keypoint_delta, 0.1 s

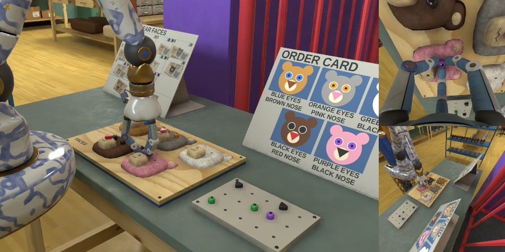R -111 438 898, 0 100 0, 99 0 12, 15, tips 0 -15 146, 14 8 146, -13 8 146. Base. Camera 488, 0 38 92, 100 0 0

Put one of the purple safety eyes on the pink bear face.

R500500500496500499505500501t500497500i500500500m499500500 B500500500
